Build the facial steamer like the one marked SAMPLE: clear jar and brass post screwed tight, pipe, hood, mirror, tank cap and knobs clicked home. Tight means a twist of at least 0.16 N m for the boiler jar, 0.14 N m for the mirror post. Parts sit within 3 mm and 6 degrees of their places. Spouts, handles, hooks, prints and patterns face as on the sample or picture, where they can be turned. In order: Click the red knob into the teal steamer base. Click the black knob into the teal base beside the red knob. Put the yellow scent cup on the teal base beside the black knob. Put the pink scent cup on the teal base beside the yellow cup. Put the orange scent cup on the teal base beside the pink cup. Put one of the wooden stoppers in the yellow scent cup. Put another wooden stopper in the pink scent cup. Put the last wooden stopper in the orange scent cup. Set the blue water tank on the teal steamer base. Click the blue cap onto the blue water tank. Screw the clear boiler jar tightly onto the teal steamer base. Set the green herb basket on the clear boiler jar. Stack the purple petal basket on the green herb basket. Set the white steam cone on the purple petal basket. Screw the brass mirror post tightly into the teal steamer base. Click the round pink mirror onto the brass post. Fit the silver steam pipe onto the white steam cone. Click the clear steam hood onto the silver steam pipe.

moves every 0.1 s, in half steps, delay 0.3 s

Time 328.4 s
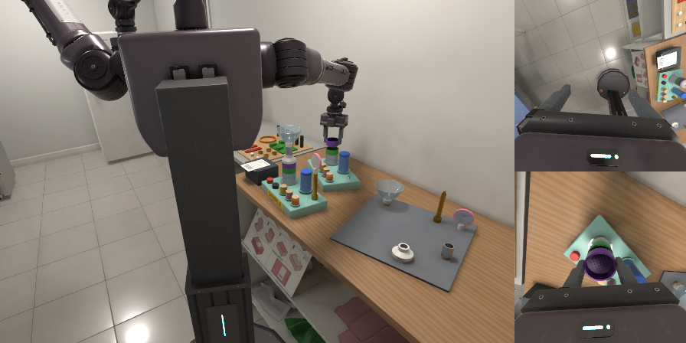C526 R579634582500600500584500446056e565548512 L386545546500600500599500512110e362476474

R498512496
R498514496
R498512496
R496514495
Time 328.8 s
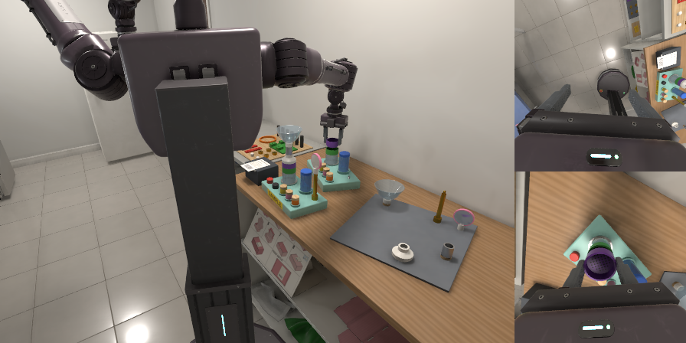C526 R579635583500600500584500446056e564548513 L386545546500600500599500512110e362476474

R497514493
R499508494
hold
hold
